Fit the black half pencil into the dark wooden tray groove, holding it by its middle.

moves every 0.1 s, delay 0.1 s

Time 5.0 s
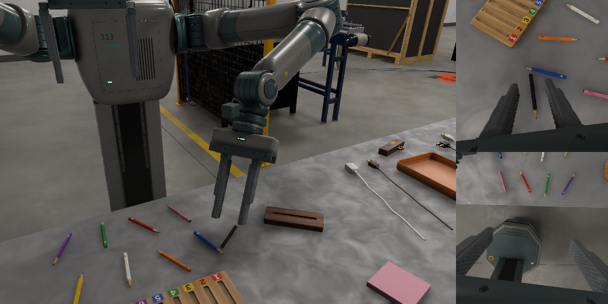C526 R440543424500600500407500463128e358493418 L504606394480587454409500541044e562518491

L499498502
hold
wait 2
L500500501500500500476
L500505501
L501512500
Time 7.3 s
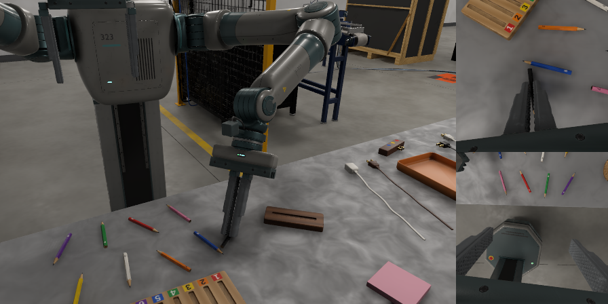C526 R440543424500600500407500463128e358493418 L505614394480587455409501541007e562523490

L513474506500510500500e509493513
L517477508500517500500e514502518
L517481509500521501500e514508517
L517487509500523500500
L516490509500524500500
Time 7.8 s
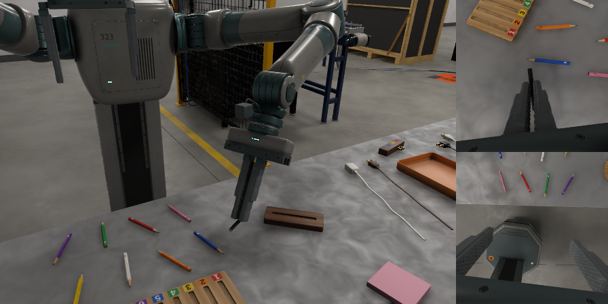C526 R440543424500600500407500463128e358493418 L510606396473587459417500556007e566521495

L516492509500525500500
L517494510500525500500
L518494510500525500500
L518495510500525500500
L519496510500525500500
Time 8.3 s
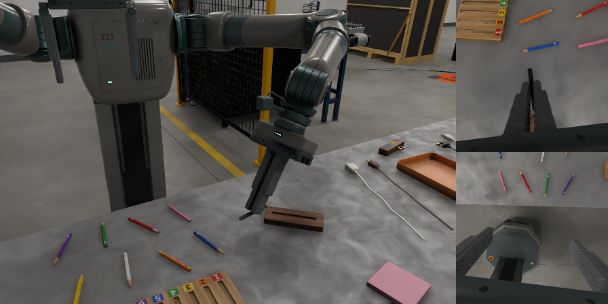C526 R440543424500600500407500463128e358493418 L517603399461587470440500580007e570528499

L519497510500525500500e496514493
L519498511500525500500e494512490
L519498511500525500500e492510488
L518499511500524500500e490509484
L518500510500524500500e488509483
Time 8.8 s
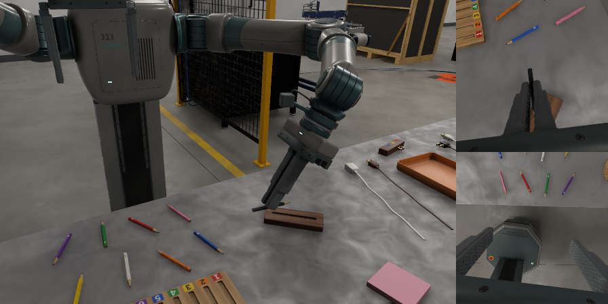C526 R440543424500600500407500463128e358493418 L525603403453587485470500595007e569533498

L518501510500524500500e486509480
L517502510500525500500e484509480
L516503510500525500500e482508476
L516503510500525499500
L515505509500522499500
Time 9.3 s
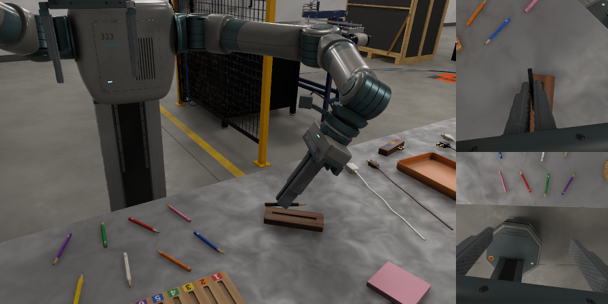C526 R440543424500600500407500463128e358492418 L533604406450586501503500600007e565536491

L515508508500519499500
L512509507500513500500
hold
hold
L501500502500501499500
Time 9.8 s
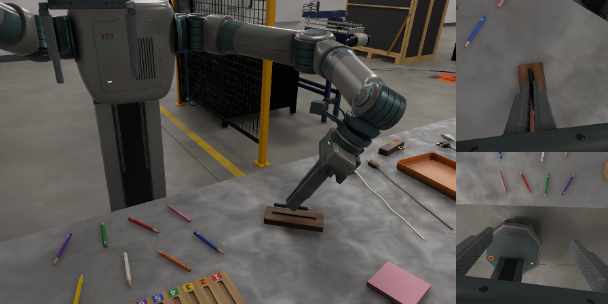C526 R440543424500600500407500463128e358492418 L538607408451587512523500597007e559539485

hold
hold
L499502500
L498506500
L498509500
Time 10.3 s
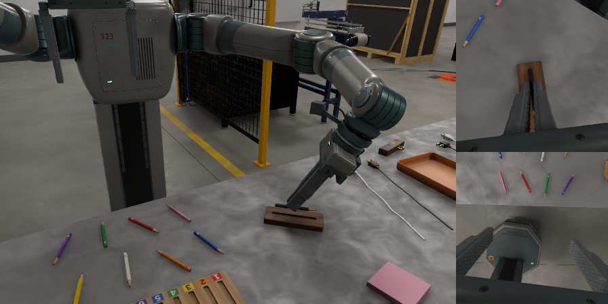C526 R440543424500600500407500463128e357492418 L538607408452587512524500597007e559539485

L498510500
L499509501
L499507501
hold
hold
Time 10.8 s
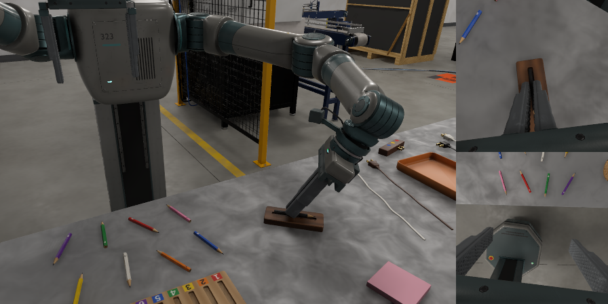C526 R440543424500600500407500463128e358492418 L538611408452587512524500597007e558541484

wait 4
L499499502
hold
hold
hold
L498499501500500500513
hold
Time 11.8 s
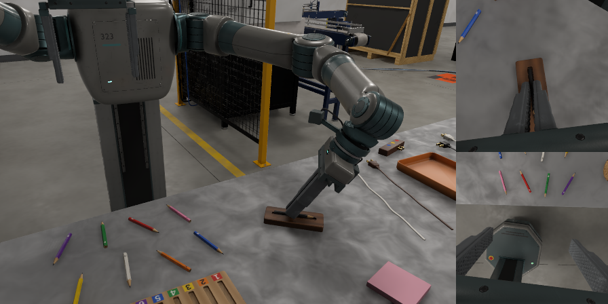C526 R440543424500600500407500463128e358492418 L538611408452587512524500597007e559541485

hold
hold
L499495501
L499489502
L499479501
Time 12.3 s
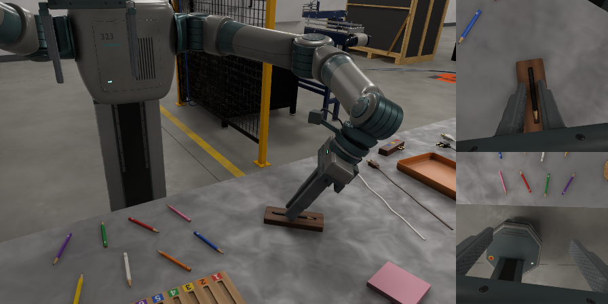C526 R440543424500600500407500463128e358492418 L538611408452587512524500597020e558541484

L500469502e500484499
L499461501e498480499
L499454501e497476499
L499454501e495477496
L499459501
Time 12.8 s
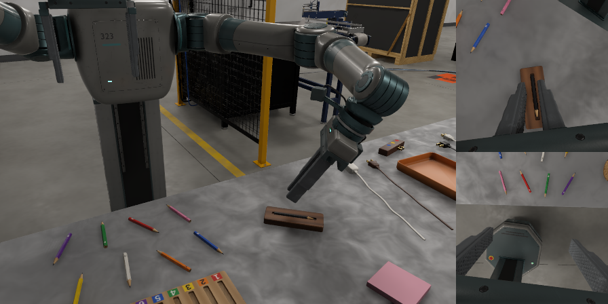C526 R440543424500600500407500463128e358492418 L538598408452587512524500597020e559535485

L499469502
hold
hold
hold
hold
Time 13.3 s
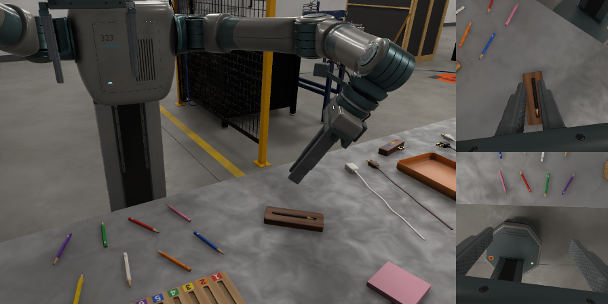C526 R440543424500600500407500463128e358493418 L538589408452587512524500597020e559529486

hold
L499499501
hold
hold
hold
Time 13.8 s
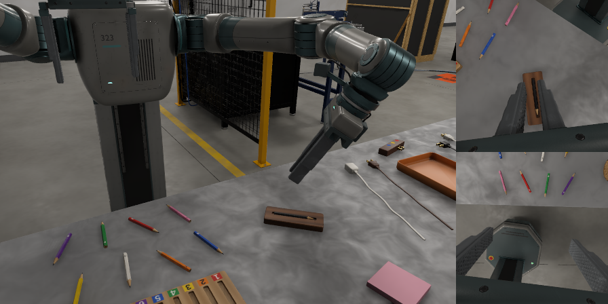C526 R440543424500600500407500463128e358493418 L538589408452587512524500597020e559529485

hold
hold
hold
hold
hold
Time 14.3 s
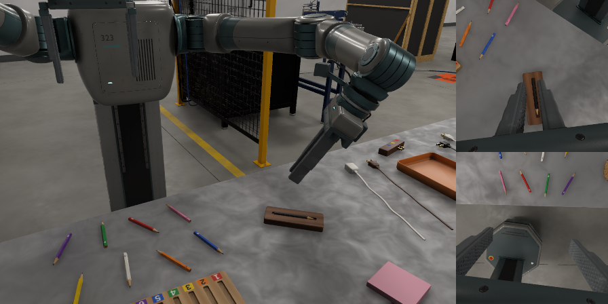C526 R440543424500600500407500463128e358493418 L538589408452587512524500597020e559529485

done
